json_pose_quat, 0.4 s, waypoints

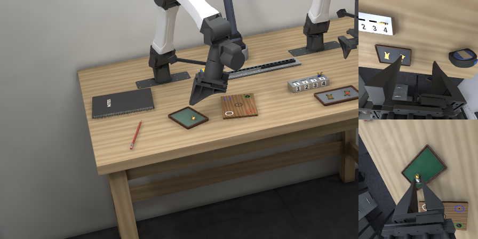R 397 -267 64, 9 -36 -93, -97 19 -17, 15. L 398 293 109, 2 -2 -100, 7 100 -2, 75. Camera 2049 -587 915, -87 14 -48, 22 97 -12
{"right": {"position": [0.397, -0.267, 0.064], "rotation": [0.078, 0.612, -0.768, 0.171], "gripper": 0.015}, "left": {"position": [0.398, 0.293, 0.109], "rotation": [0.012, 0.034, 0.999, -0.011], "gripper": 0.075}}

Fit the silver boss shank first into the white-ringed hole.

{"right": {"position": [0.425, -0.194, 0.064], "rotation": [-0.016, 0.522, -0.850, 0.076], "gripper": 0.012}}
